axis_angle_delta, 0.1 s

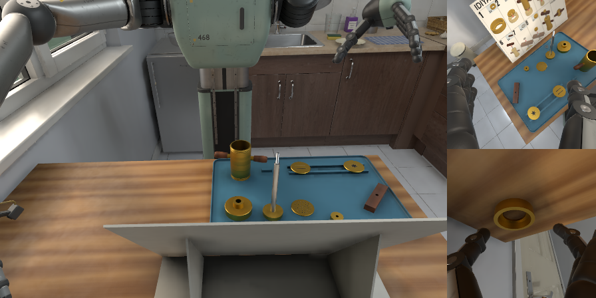R 775 -461 54, 45 -18 -87, 42 91 3, 90, tips 0 -55 145, 23 103 129, 0 53 147, -23 103 129. L 438 327 339, 67 -34 -66, -63 -74 -26, 126, tips 0 76 145, 23 -74 147, 0 -74 147, -23 -74 147. Base. Camera 1047 22 505, -84 -3 -55, -1 100 -3

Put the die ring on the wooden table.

right position: 0.5 -1.0 -2.1; rotation: 0.18 -0.96 0.20 0.2; thumb: 0.0 0.0 0.0; index: 0.0 0.0 -0.1; middle: 0.0 0.1 0.0; ring: 0.0 0.0 -0.1
left position: 0.0 0.0 0.0; rotation: -0.67 0.74 -0.10 0.1
base: 0.0 0.0 0.0
